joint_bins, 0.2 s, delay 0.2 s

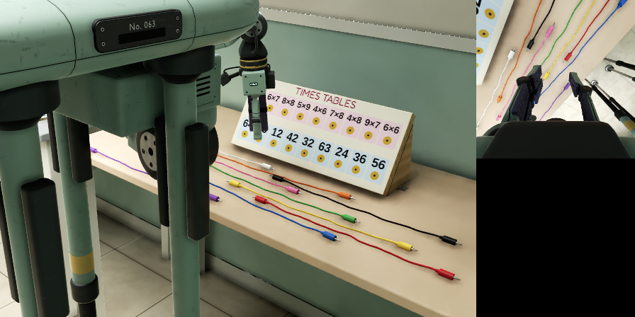R joints -81 96 69 123 -109 -98 9, 595 98 178, 5 -10 -99, -82 -57 1, 49. Torso joints 615. Base. Camera -395 -631 636, 72 57 -40, 63 -77 3

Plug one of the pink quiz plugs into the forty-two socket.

143 117 140 115 138 132 168 56 127 128 128 128
